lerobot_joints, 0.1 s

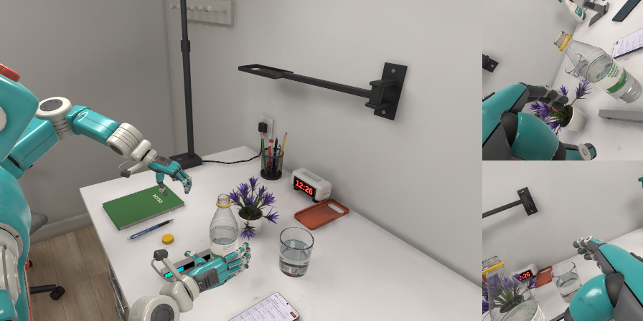R joints 1 52 2 128 15 -21 114, 393 -178 923, 61 78 -13, 79 -58 20, 63, tips 10 -24 71, 14 86 71, 3 87 72, -8 87 69, -20 82 56. L joints 123 44 -109 112 75 -37 41, 404 33 932, 18 -18 -97, -74 62 -25, 45, tips 10 -3 82, 15 -58 83, 4 -58 83, -7 -27 43, -14 -25 39. Torso joints 252. Camera 165 -572 1334, 51 73 -45, 83 -56 2
{"right_j1.pos": 0.7, "right_j2.pos": 51.7, "right_j3.pos": 2.1, "right_j4.pos": 128.1, "right_j5.pos": 14.9, "right_j6.pos": -20.8, "right_j7.pos": 114.1, "right_grip.pos": 100, "right_thumb_x.pos": 10.5, "right_thumb_y.pos": -24.0, "right_thumb_z.pos": 70.6, "right_index_x.pos": 14.2, "right_index_y.pos": 86.0, "right_index_z.pos": 70.8, "right_middle_x.pos": 2.6, "right_middle_y.pos": 87.1, "right_middle_z.pos": 71.6, "right_ring_x.pos": -8.3, "right_ring_y.pos": 87.1, "right_ring_z.pos": 68.9, "right_little_x.pos": -20.0, "right_little_y.pos": 81.8, "right_little_z.pos": 55.9, "left_j1.pos": 122.7, "left_j2.pos": 44.2, "left_j3.pos": -109.3, "left_j4.pos": 112.1, "left_j5.pos": 75.4, "left_j6.pos": -36.6, "left_j7.pos": 41.3, "left_grip.pos": 71, "left_thumb_x.pos": 10.2, "left_thumb_y.pos": -3.5, "left_thumb_z.pos": 82.1, "left_index_x.pos": 15.3, "left_index_y.pos": -58.1, "left_index_z.pos": 82.5, "left_middle_x.pos": 4.3, "left_middle_y.pos": -58.2, "left_middle_z.pos": 82.7, "left_ring_x.pos": -6.7, "left_ring_y.pos": -26.7, "left_ring_z.pos": 43.5, "left_little_x.pos": -13.8, "left_little_y.pos": -25.5, "left_little_z.pos": 39.4, "t1.pos": 252.3}

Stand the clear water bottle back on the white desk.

{"done": true}
